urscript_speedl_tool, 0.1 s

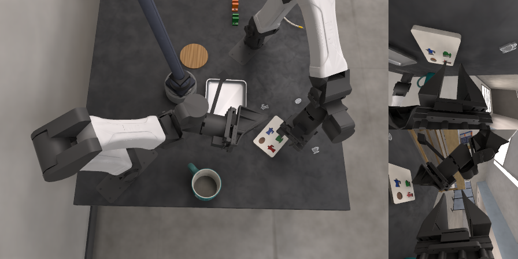R 168 744 262, 98 10 -18, 10 -99 -3, 36. L 275 890 250, -40 84 -37, 71 2 -71, 29. Camera 927, 0 95 30, 100 0 0

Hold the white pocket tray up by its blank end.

speedl(in_tool([0.001, 0.010, 0.000, -0.04, 0.00, 0.00]), a=5) # right
rq_move(133) # right
speedl(in_tool([0.004, -0.003, 0.003, 0.00, 0.00, 0.00]), a=5) # left
rq_move(153) # left
